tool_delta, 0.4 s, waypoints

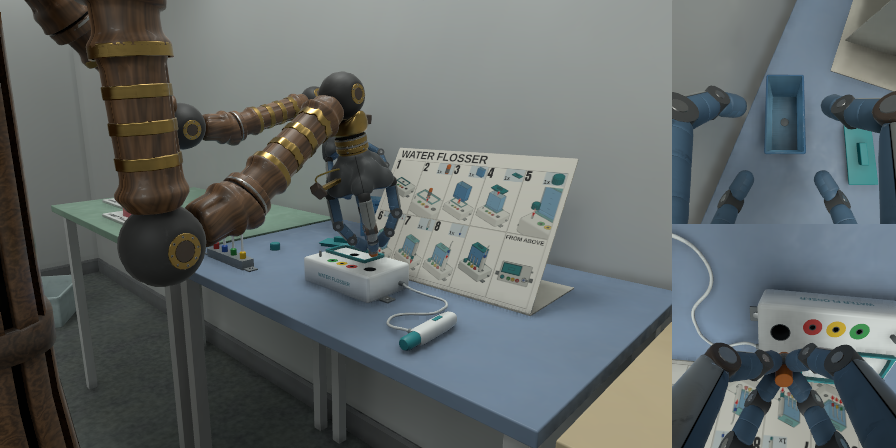R 66 256 949, 20 97 12, -6 -12 99, 13, tips 0 -16 177, 16 0 178, 0 16 177, -16 0 177. L 82 214 1425, 51 82 -26, 20 -41 -89, 108, tips 0 64 179, 64 0 179, 0 -64 179, -64 0 179. Base. Camera 365, 0 23 97, 100 1 0

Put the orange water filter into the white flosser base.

R527577512498510485487t500508496i487500493m500491495r513500493 L500499501500500500499t500500500i501500500m500499500r499500500 B500500500
